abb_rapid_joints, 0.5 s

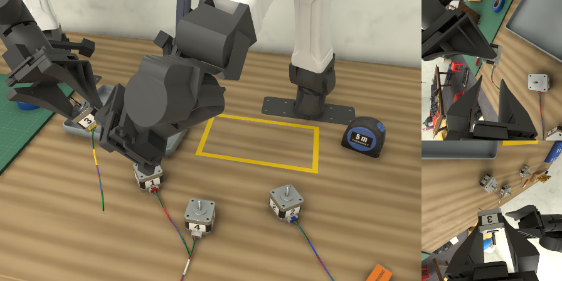R joints 28 -10 124 21 68 30, 335 -59 135, 40 64 -65, -27 76 58, 42. L joints 24 19 97 36 42 53, 371 -1 150, -1 -81 -59, -27 57 -78, 38. Camera 797 250 509, -75 -17 -64, -22 97 0
T_ROB_R: MoveAbsJ [27.8,-9.6,123.8,20.5,67.7,29.7], vmax, fine, tool0;
T_ROB_R: g_MoveTo 41.6;
T_ROB_L: MoveAbsJ [23.9,18.6,96.7,36.0,42.0,52.6], vmax, fine, tool0;
T_ROB_L: g_MoveTo 38.0;

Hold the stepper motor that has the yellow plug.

T_ROB_R: MoveAbsJ [27.8,-9.7,123.9,20.0,67.1,29.8], vmax, fine, tool0;
T_ROB_R: g_MoveTo 31.6;
T_ROB_L: MoveAbsJ [23.9,18.6,96.7,35.7,42.0,52.7], vmax, fine, tool0;
